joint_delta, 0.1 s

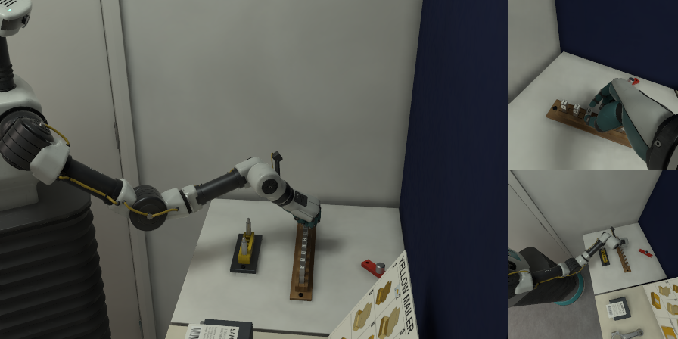R joints 46 10 60 6 -62 38, 699 -313 80, 23 33 -91, 82 -57 0, 9, tips 15 29 125, 15 62 125, 6 44 74, -10 40 66, -22 39 60. Torso joints 375. Base. Camera -86 -1623 1081, 38 79 -48, 90 -44 -1

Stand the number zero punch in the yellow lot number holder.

R498500488500514499492t500507500i500496500m500500499r500500500l500500500 B500500500
